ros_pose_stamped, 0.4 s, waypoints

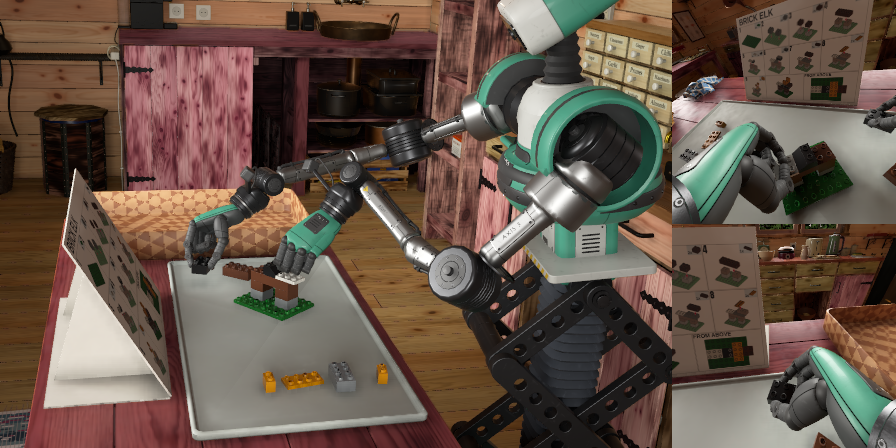R 688 -183 57, 15 58 -80, 97 -24 0, 15, tips 15 25 124, 15 65 126, 7 45 63, -10 43 56, -22 42 51. L 513 -68 86, 26 -24 -94, -66 -75 1, 0, tips 18 -39 107, 19 -52 108, 6 -43 74, -10 -40 66, -21 -39 60. Base. Camera 556 1507 711, -8 -95 -32, -100 7 4
right_pose: {position: {x: 0.6884, y: -0.1827, z: 0.0568}, orientation: {x: -0.748, y: -0.583, z: -0.252, w: 0.194}}
right_gripper: {position: 0.0151}
right_thumb: {thumb_x: 0.0148, thumb_y: 0.0251, thumb_z: 0.1240}
right_index: {index_x: 0.0155, index_y: 0.0652, index_z: 0.1256}
right_middle: {middle_x: 0.0069, middle_y: 0.0452, middle_z: 0.0625}
right_ring: {ring_x: -0.0097, ring_y: 0.0428, ring_z: 0.0562}
right_little: {little_x: -0.0222, little_y: 0.0420, little_z: 0.0509}
left_pose: {position: {x: 0.5130, y: -0.0678, z: 0.0856}, orientation: {x: 0.921, y: -0.345, z: 0.165, w: 0.069}}
left_gripper: {position: 0.0000}
left_thumb: {thumb_x: 0.0176, thumb_y: -0.0387, thumb_z: 0.1068}
left_index: {index_x: 0.0191, index_y: -0.0519, index_z: 0.1081}
left_middle: {middle_x: 0.0064, middle_y: -0.0433, middle_z: 0.0743}
left_ring: {ring_x: -0.0099, ring_y: -0.0400, ring_z: 0.0658}
left_little: {little_x: -0.0212, little_y: -0.0391, little_z: 0.0598}
base: {forward: 0.0000, left: 0.0000, turn_left: 0.000}

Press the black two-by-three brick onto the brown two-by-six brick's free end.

right_pose: {position: {x: 0.6591, y: -0.1668, z: 0.0783}, orientation: {x: -0.650, y: -0.689, z: -0.219, w: 0.234}}
right_gripper: {position: 0.0000}
right_thumb: {thumb_x: 0.0172, thumb_y: 0.0524, thumb_z: 0.1144}
right_index: {index_x: 0.0198, index_y: 0.0380, index_z: 0.1145}
right_middle: {middle_x: 0.0069, middle_y: 0.0453, middle_z: 0.0624}
right_ring: {ring_x: -0.0098, ring_y: 0.0429, ring_z: 0.0561}
right_little: {little_x: -0.0219, little_y: 0.0421, little_z: 0.0509}
left_pose: {position: {x: 0.5126, y: -0.0476, z: 0.1046}, orientation: {x: 0.904, y: -0.391, z: 0.160, w: 0.071}}
left_gripper: {position: 0.0127}
left_thumb: {thumb_x: 0.0167, thumb_y: -0.0257, thumb_z: 0.1073}
left_index: {index_x: 0.0165, index_y: -0.0690, index_z: 0.1081}
left_middle: {middle_x: 0.0063, middle_y: -0.0435, middle_z: 0.0739}
left_ring: {ring_x: -0.0100, ring_y: -0.0400, ring_z: 0.0658}
left_little: {little_x: -0.0209, little_y: -0.0392, little_z: 0.0599}
base: {forward: 0.0000, left: 0.0001, turn_left: 0.000}
